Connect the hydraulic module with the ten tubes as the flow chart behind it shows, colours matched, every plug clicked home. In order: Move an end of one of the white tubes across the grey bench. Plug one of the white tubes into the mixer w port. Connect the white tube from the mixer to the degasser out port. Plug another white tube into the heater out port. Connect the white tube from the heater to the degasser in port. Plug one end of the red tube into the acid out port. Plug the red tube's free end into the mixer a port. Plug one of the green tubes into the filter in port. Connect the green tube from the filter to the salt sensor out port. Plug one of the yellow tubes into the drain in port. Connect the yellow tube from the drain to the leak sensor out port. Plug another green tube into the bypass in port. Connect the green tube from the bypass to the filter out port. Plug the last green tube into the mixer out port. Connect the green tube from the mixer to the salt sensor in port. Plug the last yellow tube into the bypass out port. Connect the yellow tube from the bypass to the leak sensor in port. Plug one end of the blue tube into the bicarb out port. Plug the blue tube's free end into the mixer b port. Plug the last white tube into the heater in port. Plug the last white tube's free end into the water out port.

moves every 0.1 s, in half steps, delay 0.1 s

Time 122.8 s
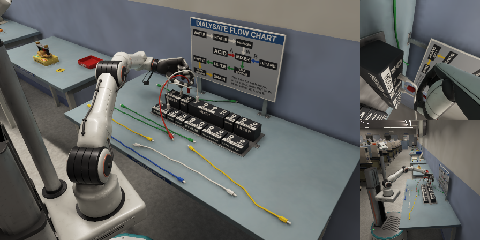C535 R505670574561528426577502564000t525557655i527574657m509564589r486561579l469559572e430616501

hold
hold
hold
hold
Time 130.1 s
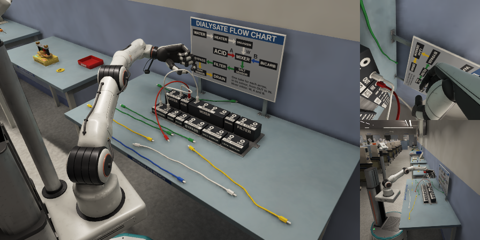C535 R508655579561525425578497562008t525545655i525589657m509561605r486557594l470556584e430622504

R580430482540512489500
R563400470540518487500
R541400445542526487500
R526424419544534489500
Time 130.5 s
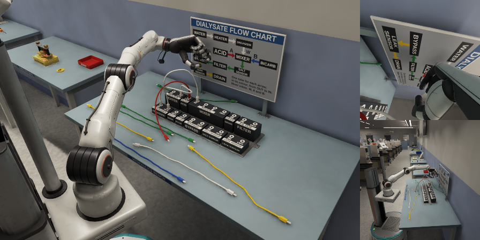C535 R523642575556541428583473548008t525545655i525589657m509561605r486557594l470556585e437621502

R509452402544540489500
R493478392542544491500
R481498389540544491500
R479506389540546491500
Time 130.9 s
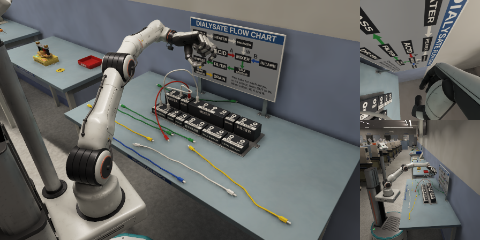C535 R524634554539562432589456511008t525545655i525589657m509561605r486557594l470556585e440606493

R475516393538548491500
R473524399538548493500
R466534407536550493500
R462542415534550491500
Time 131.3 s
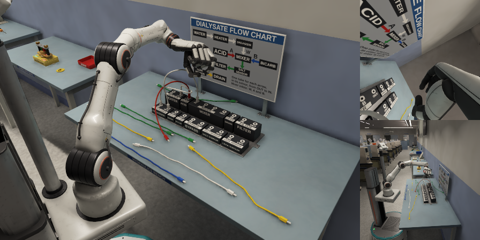C535 R518640533523580444582453467008t525545655i525589657m509561605r486557594l470556585e440592480

R456554425532552491500
R452558435532554491500
R447562447530556491500
R443564455526554493500
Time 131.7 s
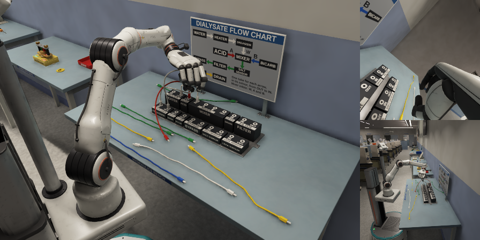C535 R508652520513591461557461428008t525545655i525589657m509561605r486557594l470556585e440586472

R439562462524556493500
R439558470524558493500
R438550480522558493500
R438542486520558495500
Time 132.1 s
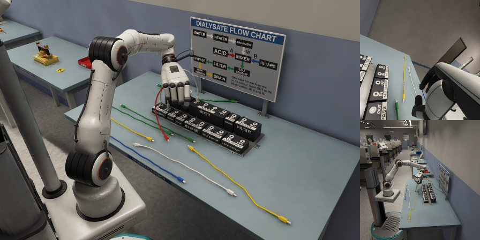C535 R495666514507597476519475405008t525545655i525589657m509561605r486557594l470556585e441584469

R440540492518558496500
R440542496518560496500
R442546502518560496500
R444552507518560496500
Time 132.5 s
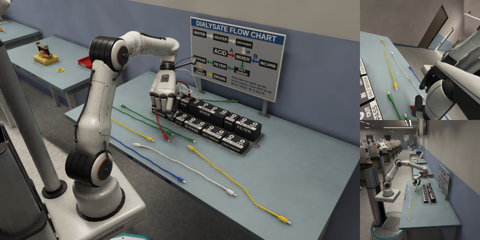C535 R483675514505599487475488404008t525545655i525589657m509561605r486557594l470556585e442583467

R450558509516552496500
R458558509514542498500
R472548507510526500500
R484536506508512502500
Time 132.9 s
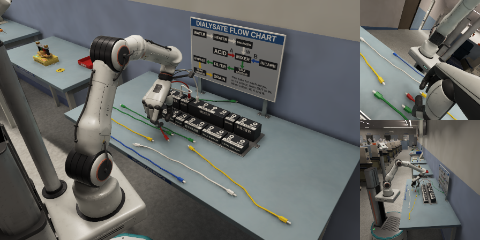C535 R473688517506600494442499418008t525545655i525589657m509561606r486557594l470556585e443583466

R490520502
hold
R498498498502500502500
hold
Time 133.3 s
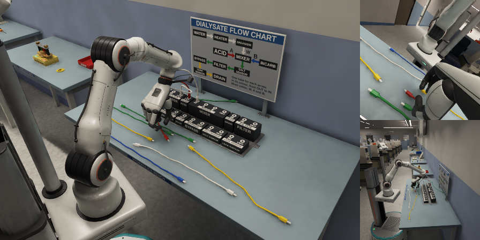C535 R472692518505600496440500420008t525545655i525589657m509561605r486557594l470556585e443583467

R498502498
R498510500500490500500
R498520502500480500500
R496530504500476500500
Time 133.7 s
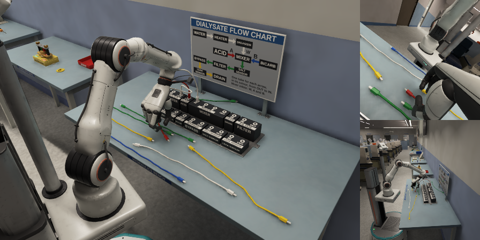C535 R471694518505600496444500417008t525545655i525589657m509561605r486557594l470556585e443583467

R496536504502476500500
R494534504502484500500
R494526502500492500500
R496516500500496500500
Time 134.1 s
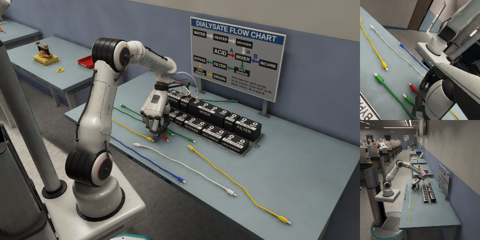C535 R470701520505600497456500410008t525545655i525589657m509561605r486557594l470556585e442586471

R498510500
hold
hold
hold
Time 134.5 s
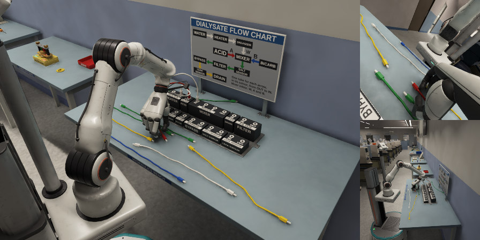C535 R470703520505600497458500409008t525545655i525589657m509561605r486557594l470556585e442587473

hold
hold
R500500496
R500500494
hold
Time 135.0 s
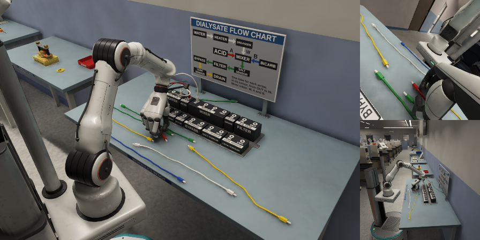C535 R470703520505600497457500409008t525545655i525589657m509561605r486557594l470556585e442587472

hold
R500498498
hold
hold
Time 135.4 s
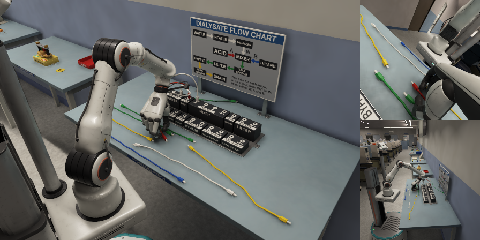C535 R470703520505600497457500409008t525545655i525589657m509561605r486557594l470556585e442586472

R494500502t500502500i500497500
R490500506t499504500i500495500
R492500504
Rt500504500i501495500
